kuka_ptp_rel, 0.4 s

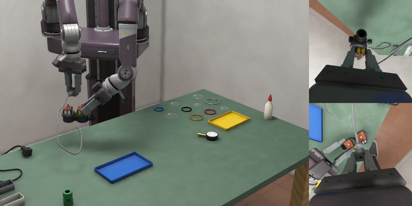R joints -33 41 9 92 0 39 -142, 431 53 233, -1 -1 -100, -7 -100 1, 27. L joints 12 41 34 93 -99 -48 17, 451 108 166, 18 -71 -68, 97 26 -1, 33. Torso joints 847. Camera 1934 742 877, -89 -22 -39, -24 97 1

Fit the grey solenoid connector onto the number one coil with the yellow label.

R: PTP_REL {A1 1.55, A2 4.72, A3 -1.83, A4 -6.70, A5 0.12, A6 3.47, A7 -15.59}
R: GRIP(0.0)
L: PTP_REL {A1 0.02, A2 -0.04, A3 0.03, A4 0.04, A5 0.02, A6 -0.01, A7 -0.05}
L: GRIP(23.4)
